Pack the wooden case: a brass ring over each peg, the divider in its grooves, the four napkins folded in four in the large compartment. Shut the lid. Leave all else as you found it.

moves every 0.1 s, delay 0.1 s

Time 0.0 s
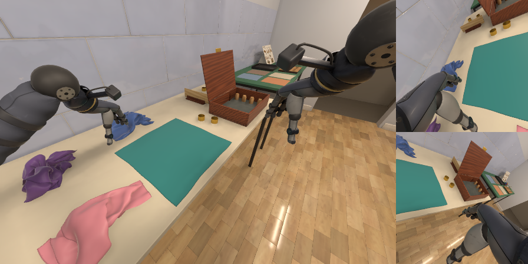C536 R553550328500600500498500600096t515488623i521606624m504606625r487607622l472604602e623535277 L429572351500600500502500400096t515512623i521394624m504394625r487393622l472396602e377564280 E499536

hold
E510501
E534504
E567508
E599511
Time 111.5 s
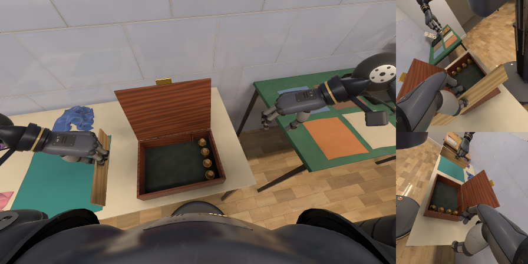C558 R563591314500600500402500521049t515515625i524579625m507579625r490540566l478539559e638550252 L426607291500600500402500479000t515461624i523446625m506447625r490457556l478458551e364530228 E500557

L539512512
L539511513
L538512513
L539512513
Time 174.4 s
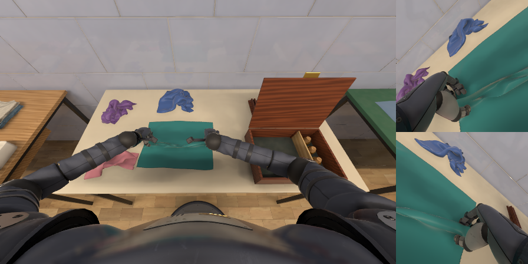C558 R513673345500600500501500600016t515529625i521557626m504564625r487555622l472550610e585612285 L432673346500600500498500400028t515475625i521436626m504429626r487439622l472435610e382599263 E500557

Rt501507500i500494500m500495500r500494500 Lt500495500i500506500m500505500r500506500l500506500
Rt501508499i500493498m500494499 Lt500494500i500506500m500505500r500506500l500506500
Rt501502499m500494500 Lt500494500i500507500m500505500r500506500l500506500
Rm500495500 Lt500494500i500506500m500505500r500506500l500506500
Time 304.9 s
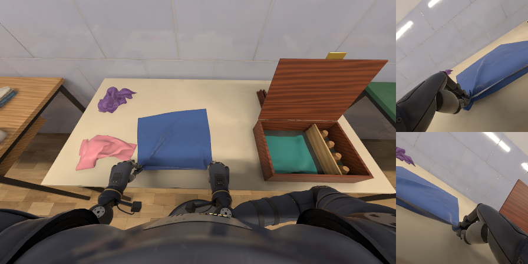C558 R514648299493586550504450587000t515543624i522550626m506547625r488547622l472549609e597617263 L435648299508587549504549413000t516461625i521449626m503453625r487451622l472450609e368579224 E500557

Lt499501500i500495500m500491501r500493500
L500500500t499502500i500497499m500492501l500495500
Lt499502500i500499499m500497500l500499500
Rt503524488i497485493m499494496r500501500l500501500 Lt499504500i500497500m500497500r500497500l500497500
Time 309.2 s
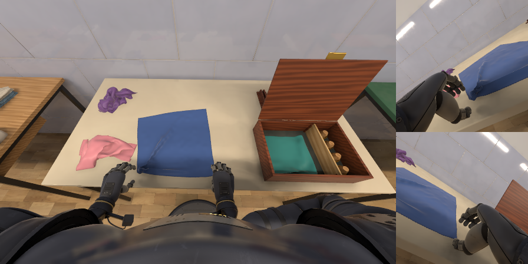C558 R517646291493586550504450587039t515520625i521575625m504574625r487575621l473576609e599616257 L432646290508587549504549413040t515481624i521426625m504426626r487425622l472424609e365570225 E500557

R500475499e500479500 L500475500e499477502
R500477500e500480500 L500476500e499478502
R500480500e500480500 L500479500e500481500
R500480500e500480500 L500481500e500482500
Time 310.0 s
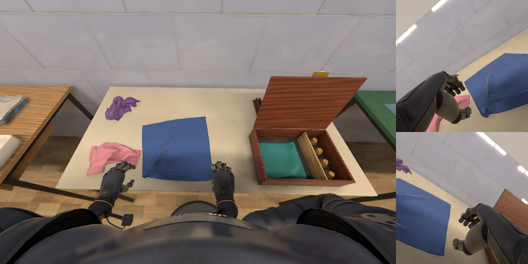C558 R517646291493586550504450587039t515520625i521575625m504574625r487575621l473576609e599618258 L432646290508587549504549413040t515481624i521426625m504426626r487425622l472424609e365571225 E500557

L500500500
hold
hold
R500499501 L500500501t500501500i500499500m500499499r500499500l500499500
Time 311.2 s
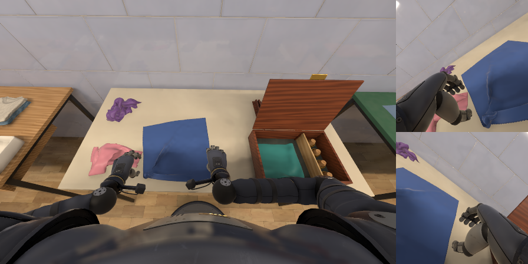C558 R513652312496596528497472596049t515515625i521579625m504579625r487579621l473582609e597613272 L433652305503596529511528405050t515486624i521420625m504420625r487420622l472418609e369584228 E500557

R492510542486496498500t500496500i500504500m500503500r500504500l500504500e489489529 L503510530486496501500i500497500m500497500r500497500l500498500
R493512541487497498500t500496500i500503500m500503500e487489526 L504512530487496501500t500503500i500496500m500496500r500497500l500497500
R494516536490497498500i500503500m500503500r500503500l500502500 L504516527489496501500
R496521530493498499500t500498500l500502500 L503521523492497500500t500502500r500498500l500498500
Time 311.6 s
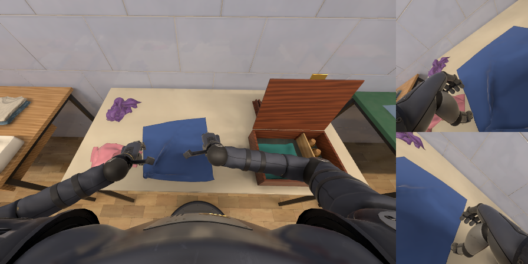C558 R509656330499600507491493599057t515511625i521583625m504583625r487584621l472586609e592608284 L434656318500600508518508402058t515490624i521417625m504417625r487416622l472414609e376596240 E500557

R498525521496499499500 L501525518496499500500
R500525513 L500525513e510511508
R501521506500500500500 L500521507e507507505
R500516503 L500516503
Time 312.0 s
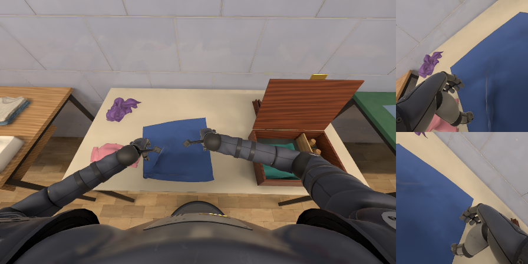C558 R508667340501600499488501599061t515509625i521585625m504585625r487585621l472588609e587608287 L435667326499600500520500402061t514491624i521415625m504415625r487414622l472412609e382604246 E500557

R500512501 L500512501
R500510500 L500510500
R500508499 L500508499
R500505499 L500505499
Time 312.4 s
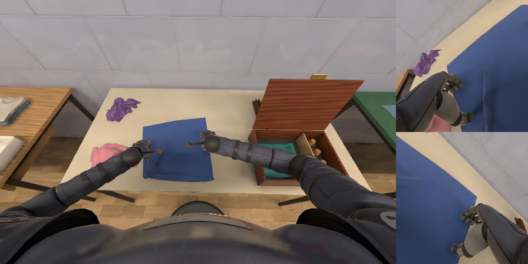C558 R508673341500600500488501599061t515509625i521585625m504585625r487585621l472588609e585610287 L435673327499600500520500402061t514491624i521415625m504415625r487414622l472412609e384606246 E500557

L500502500
Lt501500500
R500502500t501499500
hold
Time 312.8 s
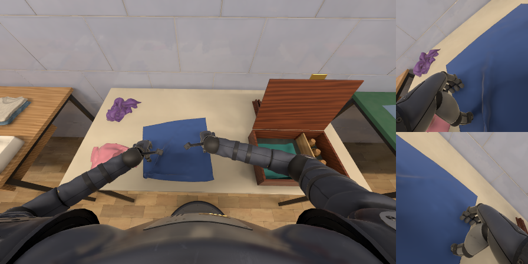C558 R508674341500600500488500599061t515509625i521585625m504585625r487585621l472588609e585610286 L435674327499600500520501402062t514492624i521415625m504415625r487414622l472412609e384606247 E500557

Rt501504500i500496500m500496501r500496500l500496500 Lt501495500i500505500m500504500r500504500l500504500
Ri500495500m500495501r500495500l500495500 Lt501494500m500505500r500505500l500505500
Ri500495500m500495500r500495500l500495500 Li500506500
Rt500504500i500495500m500495500r500495500l500496500 Lt500495500i500505500m500505500r500505500l500504500
Rt500504500i500495500m500495500r500495500l500495500 Lt500495500i500505500m500504500r500505500l500504500
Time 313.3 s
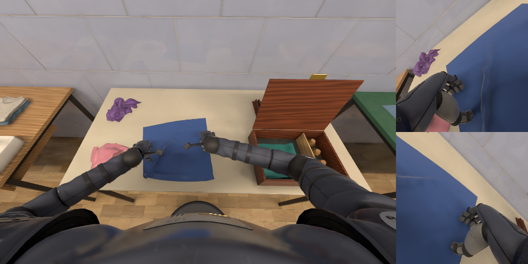C558 R508674341500600500488500599052t515512625i521579625m504580625r487579621l472582609e585611286 L435674327500600500520500402052t515488624i521421625m504420625r487420622l472418609e384606247 E500557

Rt500504500i500495500m500495500r500495500 Li500505500m500504500r500505500l500504500
Rt500504500i500495500m500495500r500495500l500496500 Lt500495500i500504500m500504500r500506500l500504500
Rt500505500i500495500m500495500r500495500l500495500 Li500505500m500504500r500506500l500504500
Rt500505500i500495500m500495500r500495500l500495500 Lt500495500m500504500r500506500l500504500
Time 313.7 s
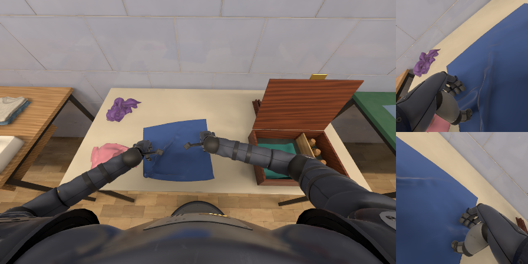C558 R508674341500600500488500599042t515516625i521573626m504574625r487573621l472576609e585610287 L435674327500600500520501402043t515484624i521427625m504426625r487427622l472423609e384606247 E500557

Rt500505500i500495500m500495500r500495500l500495500 Li500504500m500504500r500506500l500504500
Rt500505500i500495500m500495500r500495500l500495500 Lt500495500i500504500m500504500r500506500l500505500
Rt500505500i500494500m500495500r500495500l500495500 Li500504500m500504500r500506500l500505500
Rt500506500i500494500m500495500r500495500l500495500 Lt501495500i500504500m500504500r500506500l500505500
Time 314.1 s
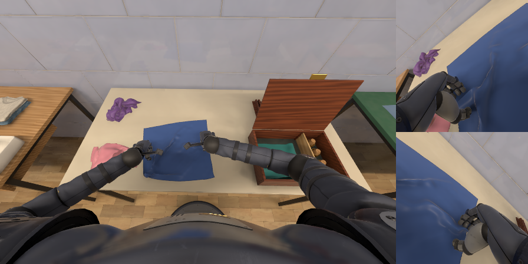C558 R508674341500600500488500599032t515520625i521567626m504567625r487566621l472569609e585610287 L435674327500600500520501402034t514480624i521431625m504431625r487435622l472429609e384606247 E500557

Rt500506500i500494500m500495500r500495500l500495500 Lt501495500i500504500m500504500r500506500l500505500
Rt500506500i500494500m500495500r500495500l500494500 Lt501495500i500504500m500504500r500506499l500505500
Rt500507500i500494500m500495500r500495500l501494500 Lt500495500i500504500m500504500r500506499l500506500
Rt500507500i500494500m500495500r500495500l501494500 Lt500495500i500505500m500504500r500506500l500506500
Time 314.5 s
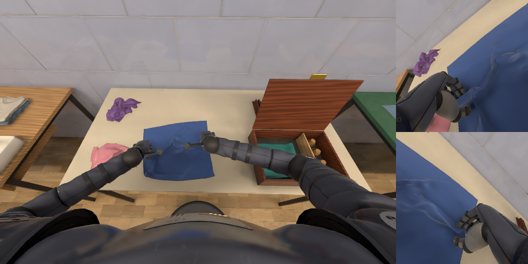C558 R508674341500600500488500599021t515525625i521560626m504562625r487561621l472563609e585610287 L435674327500600500520501402026t515477624i521435625m504435625r487441622l472435609e384606247 E500557

Rt500507500i500494500m500495500r500495500l500494500 Lt500495500i500505500m500504500l501506500
Rt500507500i500493500m500495500r500495500l500495500 Lt500494500i500505500m500504500r501505500l501506500
Rt500508499i500493499m500495500r500495500l500494500 Lt500494500i500505500m500504500r501506500l500506500
Rt500508499i500492498m500495500r500495500l500494500 Lt500494500i500505500m500504500r500506500l500506500
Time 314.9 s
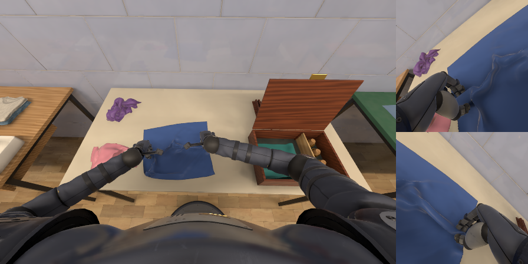C558 R508673341500600500488500599006t514533625i521553626m504555625r487554622l472555609e585610287 L435674327500600500520501402014t514471625i521442625m504441625r488449622l472443610e384606247 E500557

R501503500t501508499m500495500r500495500l500494500 Lt501494500i500505500m500504500l500506500
Rt501503499m500494499r500495500 Lt501493500i500506500m500504500l500506500
Ri499498499m500493499r500496500 Lt500493500i500506500m500504501
Rt501516495i499493497m501496498 Lt500493500i500506499m500505501
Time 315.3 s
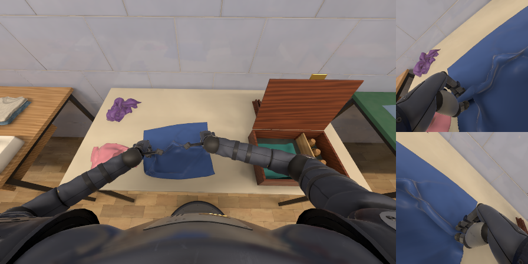C558 R508673341500600500488500599003t515532625i522550626m503550626r487548622l472549610e585610287 L435673327500600501520501402003t515465625i522448626m504446625r487453622l472451610e384606247 E500557

Rt503527491i498487495m501495497 Lt500492499i499506498m500505500
Rt504535486i498483493m501494496 Lt500494499i499503499m500507499
Lt501484495i499508497m501504498
Lt503474490i498514494m501506496
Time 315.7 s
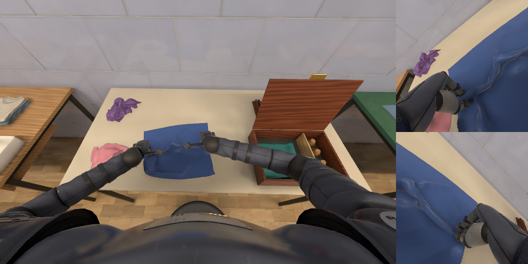C558 R507673341500600500488500599000t514536625i520548625m504550625r487547622l472549609e585610287 L435673327500600501520501402000t515464626i521450626m504450626r487453622l472451610e384606247 E500557

Rm501492496 Lt504466485i498518492m501508495
hold
hold
hold
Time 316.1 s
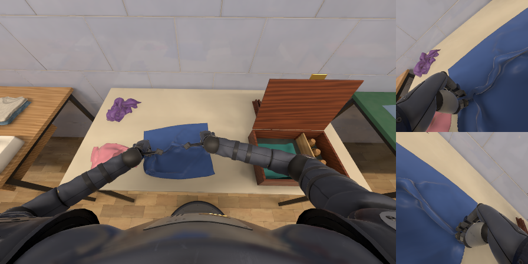C558 R507673341500600500488500599000t514536625i520549625m504550625r487547622l472549609e585610287 L435673327500600501520501402000t514462625i520451625m504449626r487453622l472451610e384606247 E500557

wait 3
R502501500 L500501500
R502497500 L499497500
R502491501 L499491501
R502486501500501500500 L500485502500501500500
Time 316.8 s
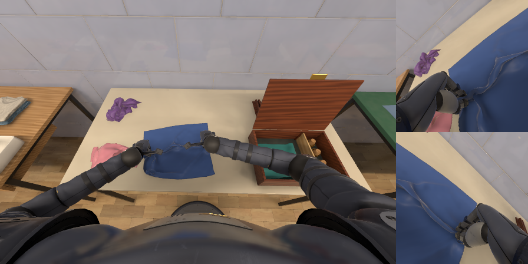C558 R508672340500600500488500599000t515537625i520549625m504549625r487547622l472549609e585610286 L435672327499600500520500402000t515462625i520451625m504449626r487453622l472451610e384606246 E500557

R502484500e505493505 L500483502
R502483500 L499483502500501500500
R502482501 L499483502500502500500
R501484500500501500500 L500484502
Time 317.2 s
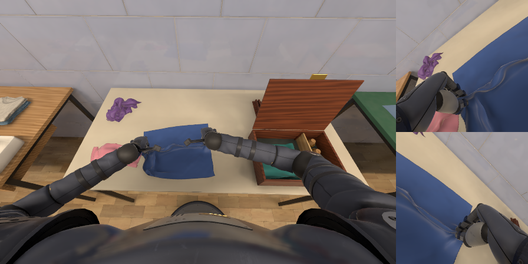C558 R509664341500600500489500599000t515537625i520549625m504549625r487547622l472549609e588607288 L435664328500600501518501402000t515462625i520451625m504449626r487453622l472451610e381602248 E500557

R501488500 L499488502
R501492500 L500492501
L500496501
R500499501
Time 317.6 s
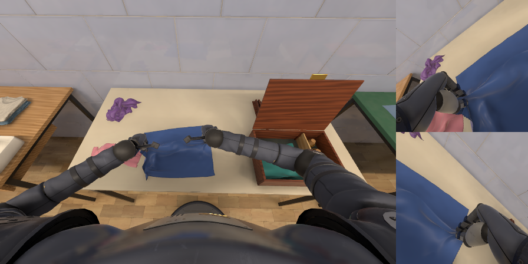C558 R509660341500600500490500600000t515537625i520549625m504549625r487547622l472549609e588606289 L434660329500600500518501402000t515462625i520450625m504449626r487453622l472451610e380601248 E500557

L500500500
hold
hold
R500500499
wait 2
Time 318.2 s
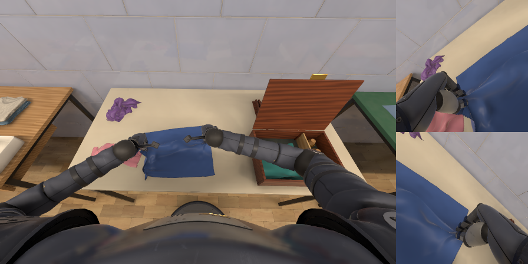C558 R509660341500600500490500600000t515537625i520549625m504549625r487547622l472549609e588606289 L434660329500600500518501402000t515462625i520450625m504449626r487453622l472451610e380601248 E500557

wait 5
R500496501 L500496502500501500500
R500492503500501500500 L500491505500502500500
R501486505 L499485508500502500500
R501482505500501500500 L499481511500502500500
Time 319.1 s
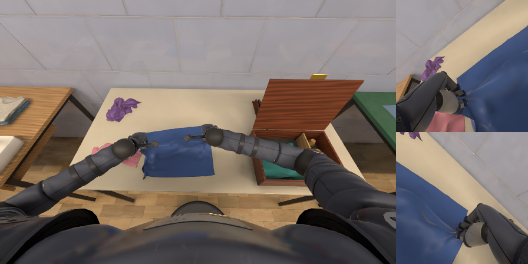C558 R509658341500600500491500600000t515537625i520549625m504549625r487547622l472549609e588606289 L434658330500600500516501401000t515462625i520450625m504449626r487453622l472451610e380601249 E500557

R502480506500502500500 L500478512500503500500
R501479506500502500500e501491509 L500477513500503500500
R501479507500502500500 L499478513500503500500
R501479507 L500478514500503500500
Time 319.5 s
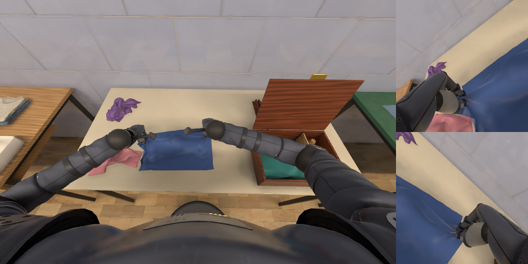C558 R510649344500600500493500600000t515537625i520549625m504549625r487547622l472549609e588602293 L434648336499600501512501401000t515462625i520451625m504449626r487453622l472451610e379597255 E500557

R501479508500501500500 L500479515500503500500
R501480510500502500500 L500480517500503500500
R501482511500502500500 L500482519500503500500e501494516
R501483513 L500483520500502500500
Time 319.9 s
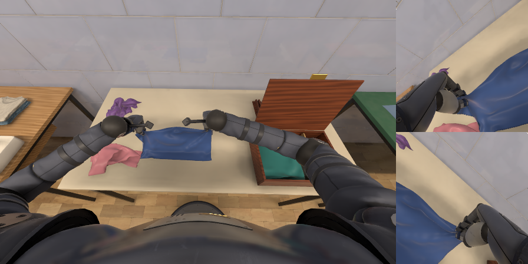C558 R510640348500600500496500600000t515537625i520549625m504549625r487547622l472549609e587599297 L434639343499600500507501400000t515462625i520451625m504449626r487453622l472451610e379595261 E500557

R501483514500501500500 L500484520500502500500
R501483514500502500500 L500484520500502500500
R501482514 L500483521501502500500
R501483514500502500500 L500483521501503500500
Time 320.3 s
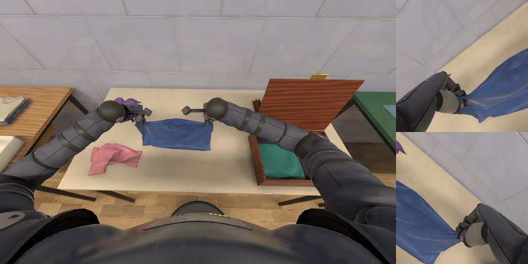C558 R510633354500600500498500600000t515537625i520549625m504549625r487547622l472549609e586596299 L434633350499600500504500400000t514462625i520451625m504449626r487453622l472451610e381594266 E500557

R501483514 L500484520
R501484513500501500500e497488509 L500486518500502500500
R501488510501501500500 L500489514
R500492506 L500492509500501500500
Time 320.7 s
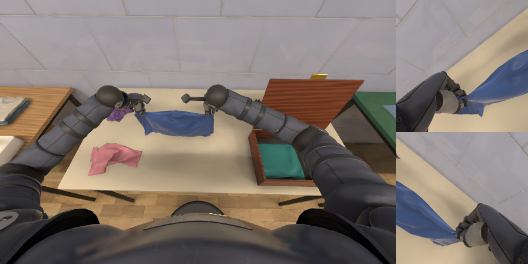C558 R511626360500600500500500600000t515537625i520549625m504549625r487547622l472549609e585592303 L434626359499600500501500400000t514462625i520451625m504449626r487453622l472451610e383593273 E500557

R500496503 L500496504
hold
hold
hold
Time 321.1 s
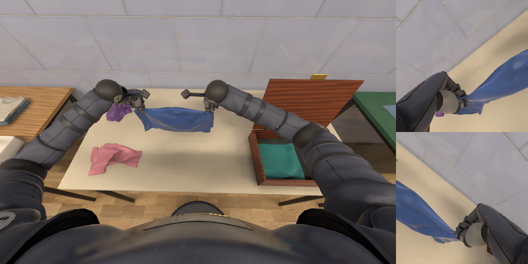C558 R511624362500600500500500600000t515537625i520549625m504549625r487547622l472549609e584591304 L434624362499600500500500400000t514462625i520451625m504449626r487453622l472451610e384592275 E500557

hold
hold
hold
hold
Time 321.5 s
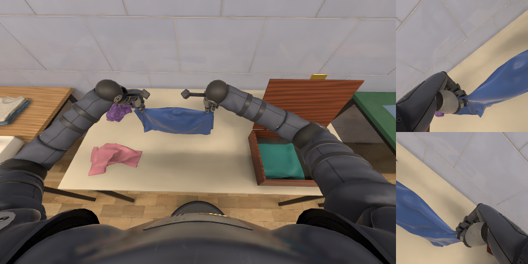C558 R511624362500600501500499600000t515537625i520549625m504549625r487547622l472549609e584591304 L434624362499600500500500400000t514462625i520451625m504449626r487453622l472451610e384592275 E500557

hold
hold
hold
hold
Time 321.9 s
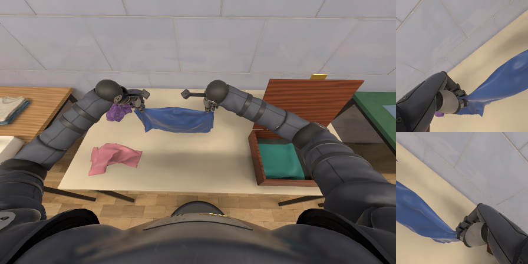C558 R511624362500600501500499600000t515537625i520549625m504549625r487547622l472549609e584591304 L434624362499600500500500400000t514462625i520451625m504449626r487453622l472451610e384592275 E500557

hold
hold
hold
hold
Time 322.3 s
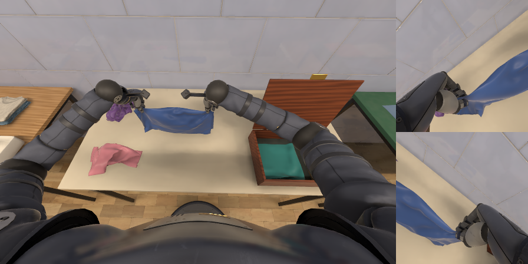C558 R511624362500600501500499600000t515537625i520549625m504549625r487547622l472549609e584591304 L434624362499600500500500400000t514462625i520451625m504449626r487453622l472451610e384592275 E500557

hold
hold
hold
hold
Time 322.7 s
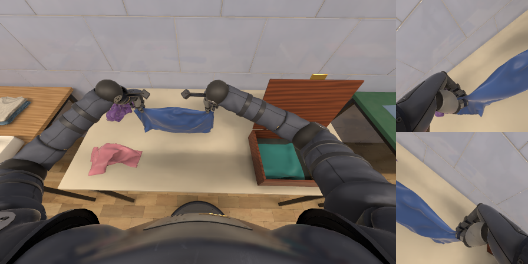C558 R511624362500600501500499600000t515537625i520549625m504549625r487547622l472549609e584591304 L434624362499600500500500400000t514462625i520451625m504449626r487453622l472451610e384592275 E500557

hold
hold
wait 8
R500501504 L500500504501500500500
R500501510501500500500 L501501510502500500500
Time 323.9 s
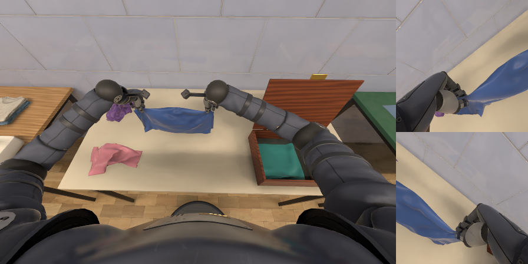C558 R511624362500600501500499600000t515537625i520549625m504549625r487547622l472549609e584591304 L434624362499600500500500400000t514462625i520451625m504449626r487453622l472451610e384592275 E500557

R500502518503500500500 L501502518503500500500
R501503524504500500500 L500503524503500500500
R501503526504500500500 L500503527504500500500
R500504526504500500500 L500504526505500500500
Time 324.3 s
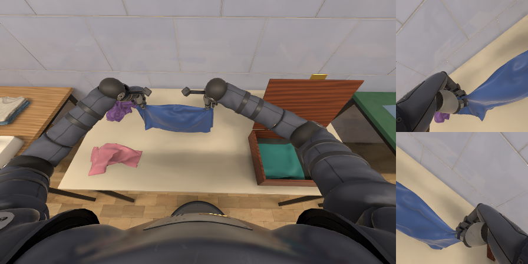C558 R511625369500600504500496600000t515537625i520549625m504549625r487547622l472549609e582591305 L434625369499600504500504400000t514462625i520451625m504449626r487453622l472451610e387593279 E500557

R500506523504500500500 L501506522504500500500
R500509517504500500500 L501508516503500500500
R500512506 L500512507503500500500
R500515496502501500500 L500515497
